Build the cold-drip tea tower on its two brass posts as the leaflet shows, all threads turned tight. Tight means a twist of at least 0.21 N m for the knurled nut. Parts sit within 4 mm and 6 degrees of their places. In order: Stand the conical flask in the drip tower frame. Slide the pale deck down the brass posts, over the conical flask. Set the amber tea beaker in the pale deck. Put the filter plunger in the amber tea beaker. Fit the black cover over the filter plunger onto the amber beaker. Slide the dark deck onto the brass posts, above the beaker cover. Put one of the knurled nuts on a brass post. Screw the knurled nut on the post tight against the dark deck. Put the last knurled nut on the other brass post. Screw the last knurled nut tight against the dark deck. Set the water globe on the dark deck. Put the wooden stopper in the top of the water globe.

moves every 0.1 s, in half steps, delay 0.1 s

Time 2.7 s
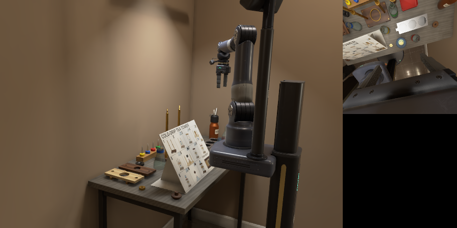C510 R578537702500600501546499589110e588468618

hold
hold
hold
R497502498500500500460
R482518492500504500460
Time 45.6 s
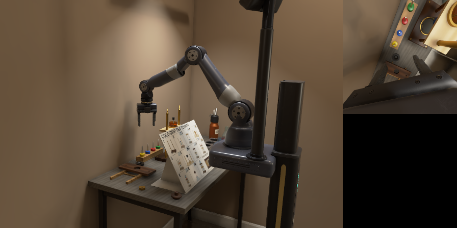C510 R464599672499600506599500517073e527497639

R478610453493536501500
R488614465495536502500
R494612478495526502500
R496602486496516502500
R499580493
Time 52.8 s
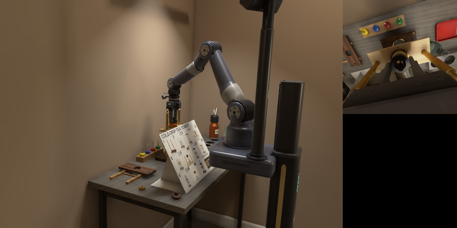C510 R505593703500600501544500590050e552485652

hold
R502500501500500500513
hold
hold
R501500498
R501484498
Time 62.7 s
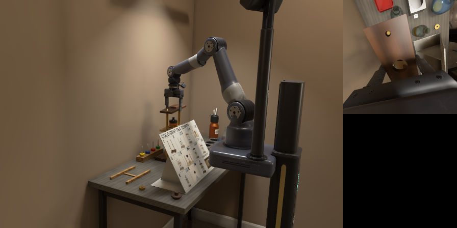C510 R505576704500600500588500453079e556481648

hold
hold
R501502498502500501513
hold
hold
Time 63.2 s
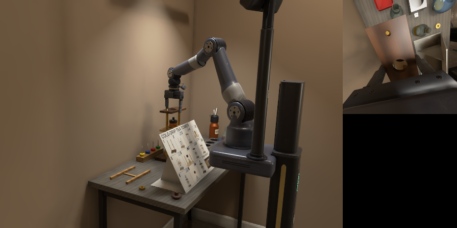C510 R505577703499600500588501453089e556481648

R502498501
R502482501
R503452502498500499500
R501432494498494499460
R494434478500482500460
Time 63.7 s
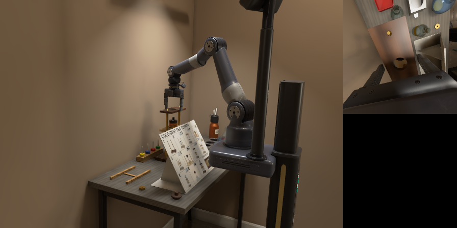C510 R505571704500600499588500453092e558479646

R482452451499472502460
R469478418497462501467
R461502395497456501500
R458518384497454501500
R460528381497452501500
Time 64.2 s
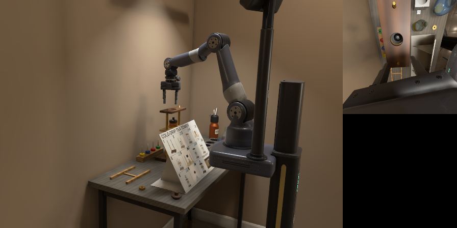C510 R498564684499600498599500484052e559475634

R460534381497450501500
R462536380496450500500
R464538381496452500500
R464542381497452501500
R466544382498452499500
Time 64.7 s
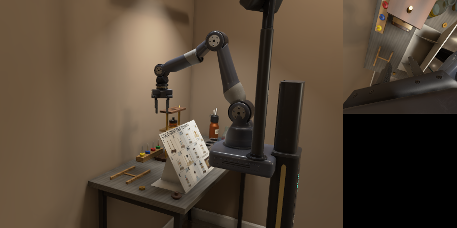C510 R487574651501600496595500530048e554475625

R468544385497452498500
R470548386496452500500
R471552385496450500500
R472556387497450498500
R473562393498452499500
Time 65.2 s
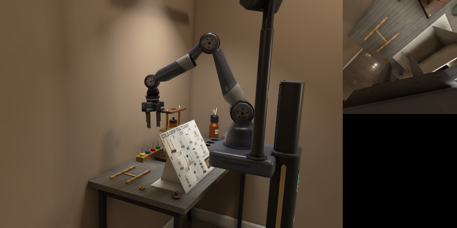C510 R478587619505600496571499570048e542480615

R477568395498452499500
R480578401497452498500
R481588411497452498500
R486598423498450499500
R488608436498450499500
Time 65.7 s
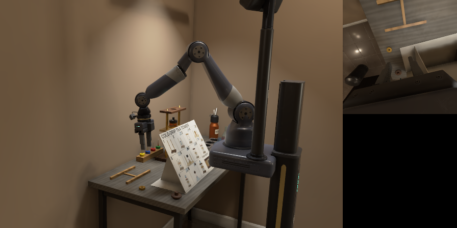C510 R471609592509600498533499595048e525494601

R492614454498454499500
R497610473498462499500
R501596487497472501500
R500576496
R501548498
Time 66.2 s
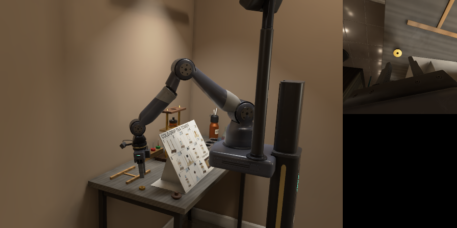C510 R470638583511599501497500600048e512513594

R500520500500500500500
R502502501
hold
hold
hold
R501514498499500502500
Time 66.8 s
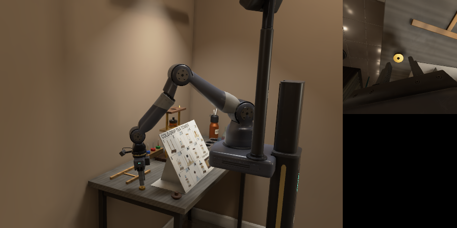C510 R470642582511599501497500600048e511515594

R500530496
R499534497
R500526500
hold
R502502501
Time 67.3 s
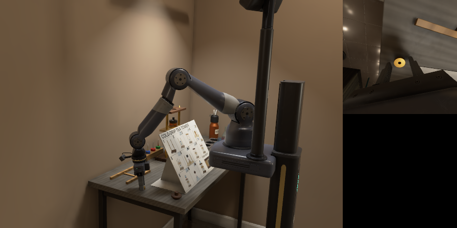C510 R469649582510599500497500600048e508520593

hold
hold
R502498501500500500470
hold
hold
hold
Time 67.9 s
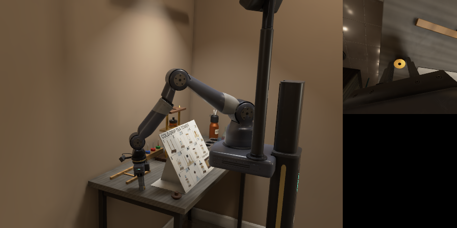C510 R469649582510599500497500600029e508520593

hold
hold
R502484501
R499458502
R499426502
R501398503
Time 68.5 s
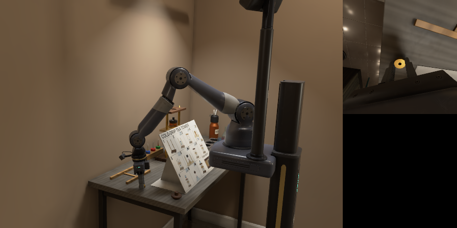C510 R469643582510599500497500600028e511514594

R505382507
R508378518
R513384537
R519394559
R526406579500498500500
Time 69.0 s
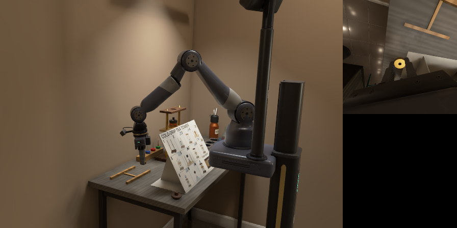C510 R471612588510600500497500600028e526493601

R529418590500494500500
R531424596501476498500
R532426601501448498500
R531430603500426500500
R532436606500416500500
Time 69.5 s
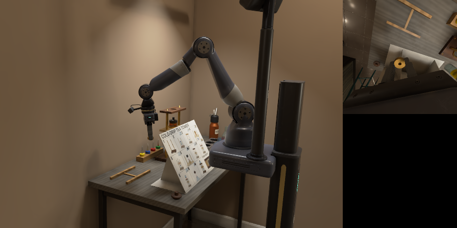C510 R478593610510600502477500597028e539482611

R533436608500412500500
R533438608501414498500
R530440609502414501500
R530442609500412500500
R530444609500414500500
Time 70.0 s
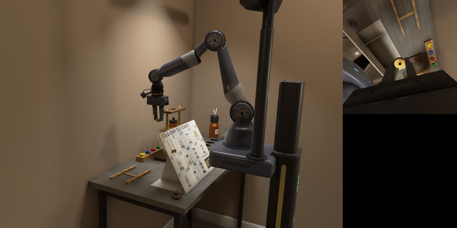C510 R486576639505600508415500552028e554474619

R529446611502414501500
R531448612502414501500
R530452609500414500500
R527460603500420500500
R525472590502432501500
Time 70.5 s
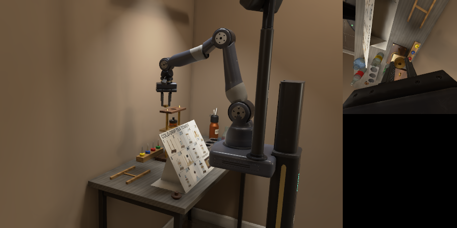C510 R495560672497600509405500467028e565472627

R518492565502452501500
R510514535500478500500
R504522514501494498500
hold
hold
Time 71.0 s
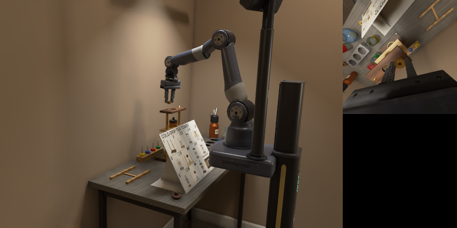C510 R498561684495599509419501442028e564473631

hold
hold
R494510506499500502500
R488520514
R489524512
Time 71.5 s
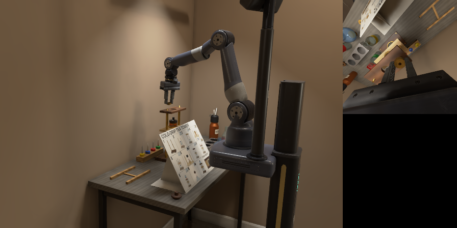C510 R497563685494599508419500442028e562474633

R495522504
R499518502
R502514501
R503512499
R501510498
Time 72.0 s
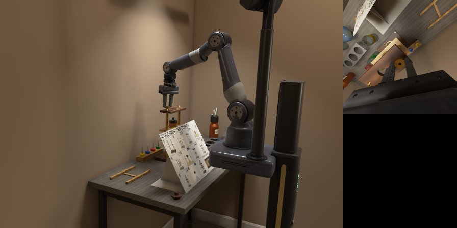C510 R496568686494599508419500442028e560475634

hold
hold
hold
R502502501
R502506501500498500518
R500506500
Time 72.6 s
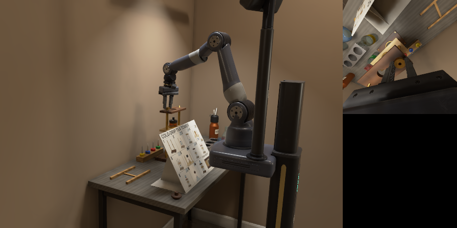C510 R496570686494599508419500442029e560475635

hold
hold
R503498499498500499500
R503498499490500494500
R503500499484500488500
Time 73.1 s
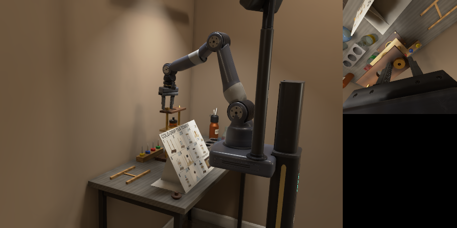C510 R496570686495600507419500441046e559475635

R502500501489500491500
R501500498495500497500
hold
hold
R504498500500500500492
R504498500500508500478
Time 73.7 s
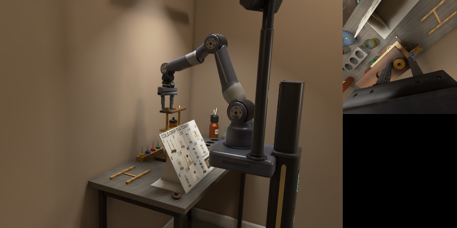C510 R496570686500600500419500441046e556477638

R503500499500550500500
R503500499501594498500
R503500499501614498500
R503500499501616498500
R503500499500620500494
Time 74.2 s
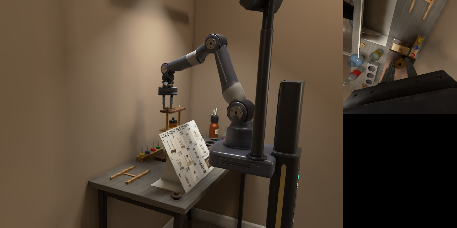C510 R496570686500600500400500506029e556477638

R503500499500618500500
R503500499501618498500
R504500498501620498500
R504500498498618499500
R504500498498618499500
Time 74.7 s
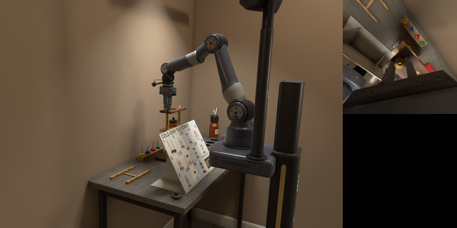C510 R496570686499600500461499592029e557477638

R504500498499620497500
R504500498499618497500
R504500498500618500500
R504500498500618500500
R504500498498618499500
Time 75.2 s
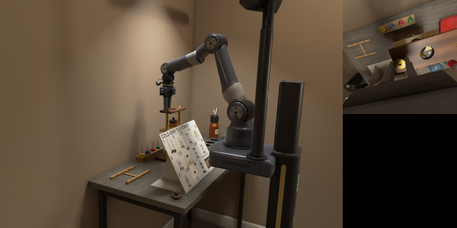C510 R496570686499600500566500575029e557477638

R504500498498620499500
R504500498499620497500
R502500497501620498500
R502500497501618498500
R502500497500618500500
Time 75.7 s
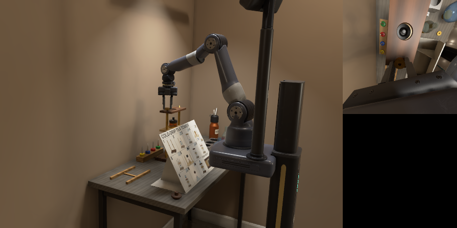C510 R496570686500600501597500474029e556477638

R502500497498618499500
R502500497498620499500
R502500497500620500500
R502500497500618500500
R502500497500620500500
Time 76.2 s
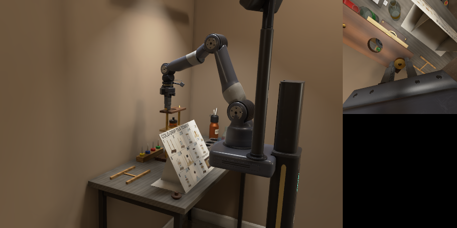C510 R496570686500600500520500402029e556477638

R502500497500610500510
R502500497500568500500
R501498498500514500500
R502498501500452500500
R502500501500406500500
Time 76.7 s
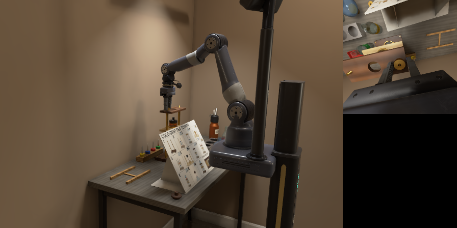C510 R496570686500600500465500406039e557477638

R502500501500386500500
R500498500499382502500
R500498500499382502500
R503498499500382500500
R503500499500382500500
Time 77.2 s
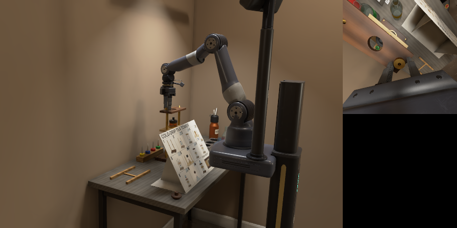C510 R496570686500600500565500424039e556477638

R503500499499382502500
R502500501499380502500
R500498500500380500500
R501498498500382500500
R503498499499382502500
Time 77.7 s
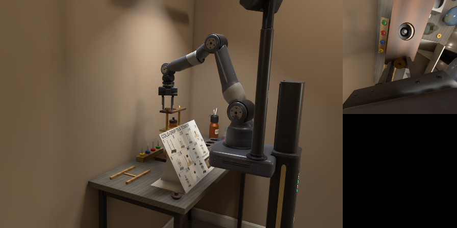C510 R496570686500600500597500524039e556477638

R502500501499382502500
R502500501500382500500
R501500498500382500500
R501498498499380502500
R503498499499382502500
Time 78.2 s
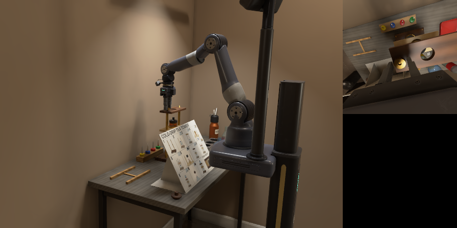C510 R496571686500600500521500598039e556477638

R502498501500382500500
R502500501500382500500
R501500498499382502500
R503498499499382502500
R503498499501382503500
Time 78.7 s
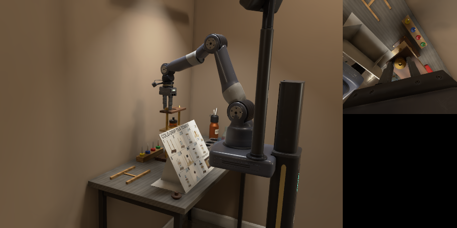C510 R496571686500600499422500563039e556477638

R502500501501382503500
R502500501500382500500
R500498500500382500500
R501498498500388500500
R503498499499430502500
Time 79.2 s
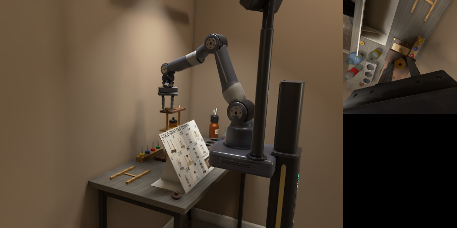C510 R496570686500600500409500459039e556477638

hold
hold
hold
R501500498501550498485
R501500498501598498500
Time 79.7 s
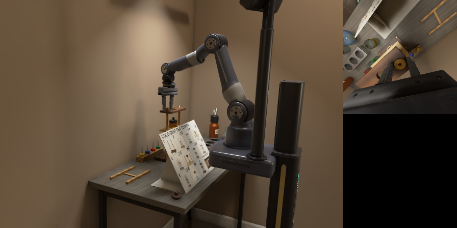C510 R496570686500600499417499444039e556477638

R500500500500618500500
R502500501500618500500
R502500501501618498500
R504500500501620498494
R504500500501620498500
